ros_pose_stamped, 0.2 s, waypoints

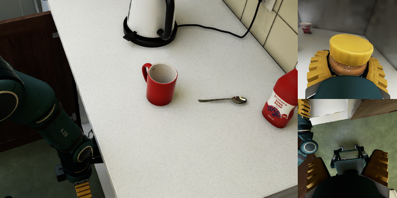R 464 -25 230, 0 0 -100, 0 -100 0, 87. L 658 168 67, 99 -3 -11, -4 -100 0, 71. Camera 414 -500 1143, 29 59 -76, 93 -36 7
right_pose: {position: {x: 0.4644, y: -0.0248, z: 0.2305}, orientation: {x: -1.000, y: 0.000, z: 0.000, w: 0.000}}
right_gripper: {position: 0.0870}
left_pose: {position: {x: 0.6582, y: 0.1676, z: 0.0668}, orientation: {x: 0.745, y: -0.013, z: 0.667, w: 0.011}}
left_gripper: {position: 0.0713}

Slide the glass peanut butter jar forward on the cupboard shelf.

right_pose: {position: {x: 0.4642, y: -0.0249, z: 0.2305}, orientation: {x: -1.000, y: 0.000, z: 0.000, w: 0.000}}
left_pose: {position: {x: 0.6561, y: 0.1696, z: 0.0643}, orientation: {x: 0.744, y: -0.014, z: 0.668, w: 0.011}}
left_gripper: {position: 0.0614}
